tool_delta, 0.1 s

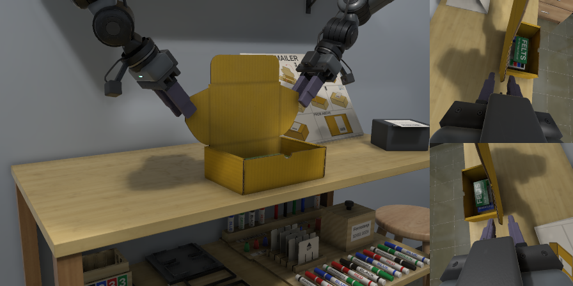R 203 100 983, -54 77 -35, -51 3 86, 30. L -63 102 813, 55 77 33, 55 -4 -83, 30. Base. Camera 254, 0 21 98, 100 0 0

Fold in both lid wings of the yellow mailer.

R500500500500500500470 L500500500500500500470 B500500500
